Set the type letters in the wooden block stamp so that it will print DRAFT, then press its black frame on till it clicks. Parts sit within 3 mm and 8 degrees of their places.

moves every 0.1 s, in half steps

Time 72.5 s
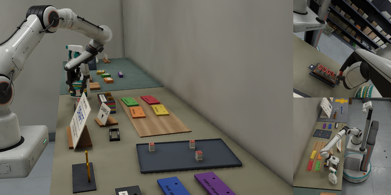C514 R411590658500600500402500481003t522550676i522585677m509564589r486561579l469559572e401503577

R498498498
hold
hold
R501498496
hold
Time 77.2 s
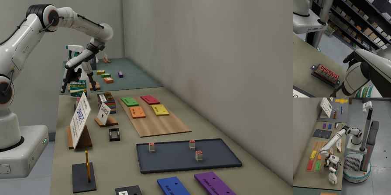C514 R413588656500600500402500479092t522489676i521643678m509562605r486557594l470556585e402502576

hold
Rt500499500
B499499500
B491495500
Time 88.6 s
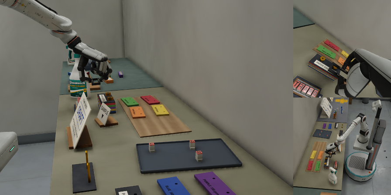C514 R436576631501600499598500519019t524537654i524592656m509564589r486561580l469559572e364476532

R432544554
R446562543500498502500
R457570533500498502500
R469560522
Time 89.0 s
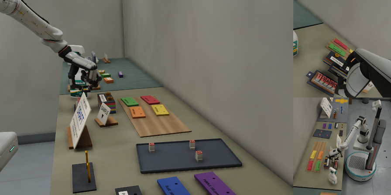C514 R424587641500600499598500521019t524537654i524592656m509564589r486561580l469559572e362480541

R483542510
R494526503502498500500
R498510500
R498502498
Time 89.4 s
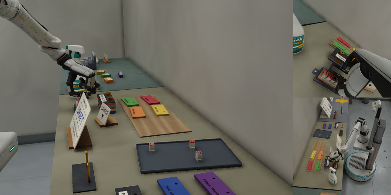C514 R421596644500600499598500522019t524537654i524592656m509564589r486561580l469559572e363482545

hold
hold
R494500499
R490502503500500502500
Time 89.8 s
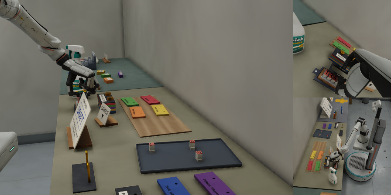C514 R420596644500600499598500522019t524537654i524592656m509564589r486561580l469559572e362482544

R485506506499500508500
R483506506498500514500
R483508504498500516500
R488506502498500514500
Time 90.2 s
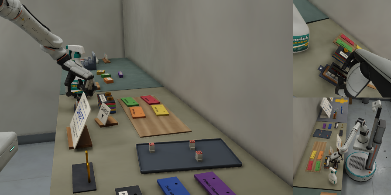C514 R416598645490600498597510522019t524537654i524592656m509564589r486561580l469559572e363484546

R494508499498500512500
R498506498
R500506498500500502500
R498504498
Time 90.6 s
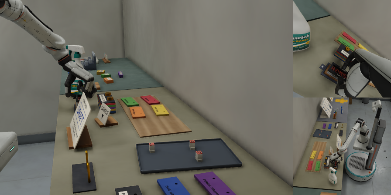C514 R415600645486599497597514522019t524537654i524592656m509564589r486561580l469559572e364484547

R496502497
R492500497
R492500499501500492500
R494502499504500482500
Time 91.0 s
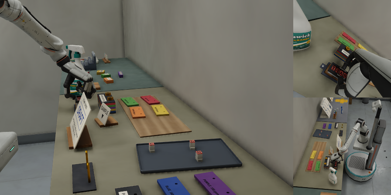C514 R415600645491600498597510521019t524538654i524592656m509564589r486561580l469559572e363484547

R496504499505500480500
R498506498504500484500
R500508498
R500510498
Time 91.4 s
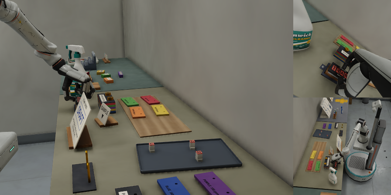C514 R415602646499600500598501522019t524537654i524592656m509564589r486561580l469559572e361484547

hold
hold
hold
hold
R500502498t501506498i501495498m500499501
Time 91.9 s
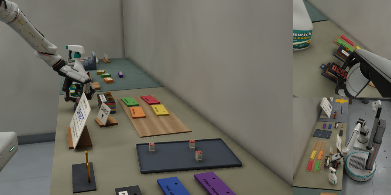C514 R415603646499600500598501522019t524538654i524592656m509564589r486561580l469559572e361484548

R500504498t501512496i502489496m500499502r500500502l501500502
R500506498t502518493i503484493r500500501l501500501
R500506498i503484493m501500500
R500510498t502519493i503483493m500500499r500501499l500500499
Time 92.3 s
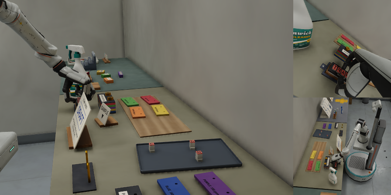C514 R415604646499600500598501522018t524538654i525592656m509563591r486561581l469559573e362485548

R500514498500500498500
R499520496i503482493r499501499
R499524496
R499526496
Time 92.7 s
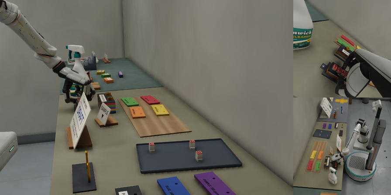C514 R415605646500600501598500522018t524538653i525592656m509563590r485561580l469559573e362485549

R499530496
R499530496
R499530494
R499530494t502519496i503482493m500501499r500500499
hold
R499530494
hold
R499528494t502518496i502483494
R499520494t502516497i502485495
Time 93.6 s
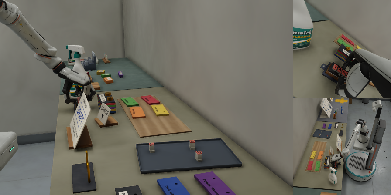C514 R415605646500600501598499522019t523537653i525592655m509564589r485561580l469559572e362485549

R499510494t502515497i502486495
R499502494t502514497i502487496
R499494494t502513497
R499490494i502488496
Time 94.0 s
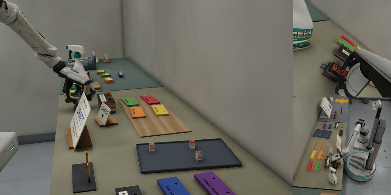C514 R415604646500600500598500522019t524538654i524592656m509564589r485561580l469559572e361485548

R499488496
Rt501512496
hold
R500496498
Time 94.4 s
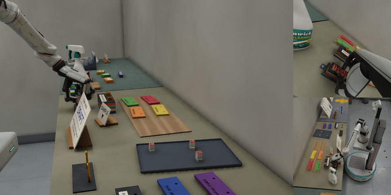C514 R415603646500600500598500522019t524538655i524591656m509564589r485561580l469559572e361484548

Ri502489495
hold
Ri502489496
R500500498
R500504498
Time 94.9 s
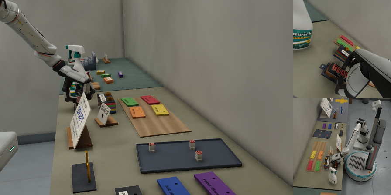C514 R415603646500600500598500522019t524538655i525591657m509564589r485561580l469559572e361484548

R498506498
R498506498
hold
R500502498
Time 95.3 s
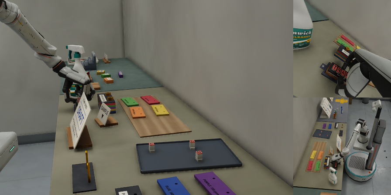C514 R415604646500600500598500522019t524538654i525592657m509564589r485561580l469559572e361485548

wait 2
Rt500509498i501492497
R498500498t500503499i500497499
Rt500499500i500501500
Rt500498500i500501500
Rt500498500i500501500
Rt500497500i500502500
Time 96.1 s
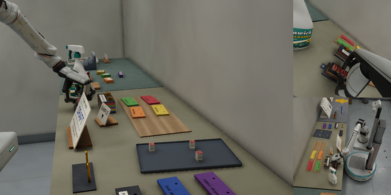C514 R415604646500600500598500522022t524536654i524594657m509564589r485561580l469559572e361485548

Rt499494501i499507500m500499502r500499502l500499502
R500496498t496493507i498512505m500499508r500500505l500500504
R500488498t499496504i498508504m500499508r500497508l501498504
R500476498t500499503m500500509r500499504l502498507
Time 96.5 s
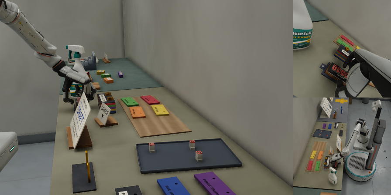C514 R415603646500600500598500522033t521529659i522605661m509563597r486559586l469557577e361484548

R500458498t500501500i500499500m500499508r501496506l501499505
R503440494t500500501m500499507r500497505l500501504
R508422487l500500502
R513418479t501500500r500500502l500500502
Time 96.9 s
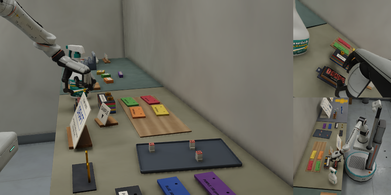C514 R416589644500600500598500522032t522529660i522604661m509562605r486556592l469557582e360481542

R523440467r500501502l501499501
R530472458l501499501
R527494461l501499501
R517498476l500499501
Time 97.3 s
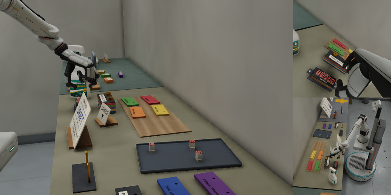C514 R422583636500600500598500522032t522530660i522604661m509562605r486557593l470556584e360477535

R508498487
hold
R498498498
hold
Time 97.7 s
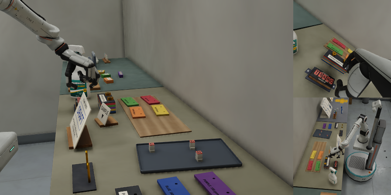C514 R422583636500600500598500522032t522530660i522604661m509562605r486557593l469555584e360476534

hold
hold
hold
hold
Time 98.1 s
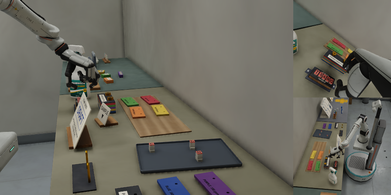C514 R422583636500600500598500522032t522530660i522604661m509562605r486557593l469555584e360476534

hold
hold
hold
hold
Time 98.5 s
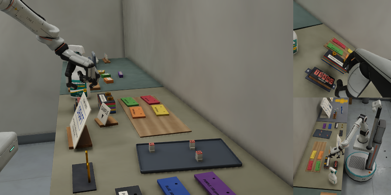C514 R422583636500600500598500522032t522530660i522604661m509562605r486557593l469555584e360476534

done
